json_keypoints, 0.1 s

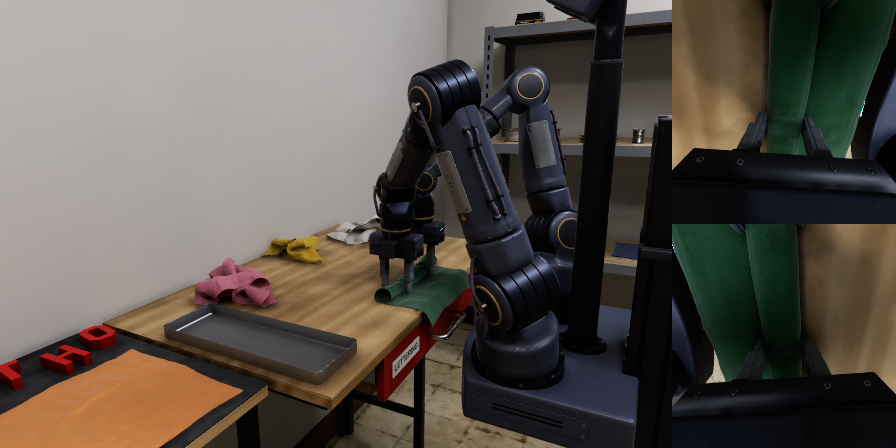R 346 -81 815, 0 0 -100, 100 0 0, 43. L 347 48 815, 0 0 -100, -100 0 0, 44. Base. Camera -106 1013 1219, 52 -82 -24, -85 -53 -3
{"right": {"points": [346.8, -81.1, 935.1, 315.0, -80.9, 815.2, 377.8, -81.2, 815.0]}, "left": {"points": [347.2, 48.3, 935.1, 314.9, 47.9, 815.2, 378.8, 47.6, 815.0]}, "base": [0.0, 0.0, 0.000]}

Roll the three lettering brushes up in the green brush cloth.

{"right": {"points": [345.5, -81.0, 934.9, 315.3, -80.9, 814.8, 376.6, -81.1, 815.0]}, "left": {"points": [347.0, 48.3, 934.9, 315.3, 47.9, 815.0, 377.8, 47.7, 814.8]}, "base": [-0.1, 0.2, 0.000]}
